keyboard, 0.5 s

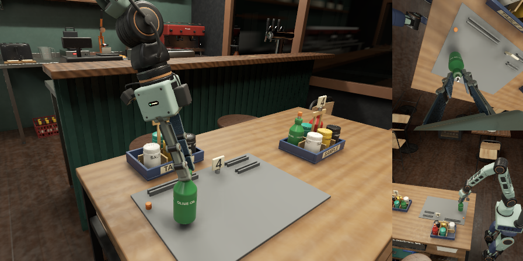R -17 258 439, 29 96 -5, 18 0 98, 26. Base. Camera 416, 1 37 93, 100 -2 0

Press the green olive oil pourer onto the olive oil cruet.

> a1 f20 s1 x12
